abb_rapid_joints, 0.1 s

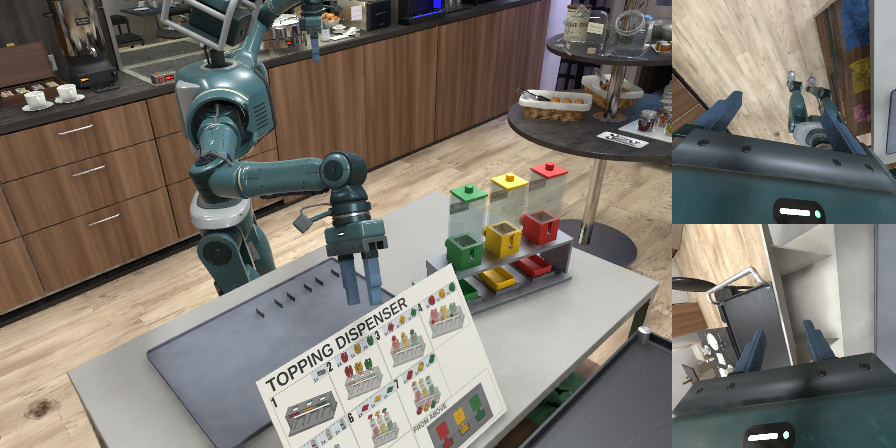R joints 95 89 -79 59 -124 83 115, 329 -817 287, 7 -54 -84, -51 70 -49, 52. L joints 156 65 -114 115 -50 111 -128, 300 291 430, 0 0 -100, 0 -100 0, 110. Torso joints 492. Base. Camera 269 -1509 831, 3 86 -50, 100 -7 -6
T_ROB_R: MoveAbsJ [94.7,89.2,-78.6,59.3,-123.7,82.8,115.5], vmax, fine, tool0;
T_ROB_R: g_MoveTo 52.4;
T_ROB_L: MoveAbsJ [155.5,64.6,-114.5,115.5,-50.1,110.6,-127.5], vmax, fine, tool0;
T_ROB_L: g_MoveTo 110.0;
Set_torso [492.4];
Set_base [0.0,0.0,0.0];

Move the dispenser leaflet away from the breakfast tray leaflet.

T_ROB_R: MoveAbsJ [94.5,89.1,-78.7,59.0,-123.6,82.4,115.4], vmax, fine, tool0;
Set_base [0.2,0.1,0.0];
